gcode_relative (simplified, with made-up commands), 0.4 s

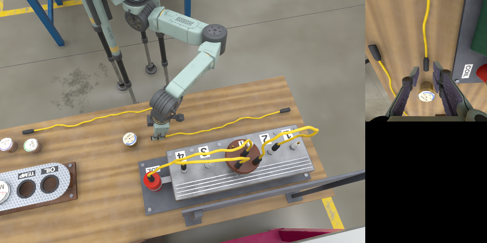R 687 -223 71, -8 -16 -98, 90 -44 0, 32. Base. Camera 1036 -333 1022, -32 21 -92, 57 82 -1

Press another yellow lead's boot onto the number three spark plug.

G91 G1 X-1.2 Y-3.8 Z-24.7 A0.1 B-0.2 C0.0 S32.0
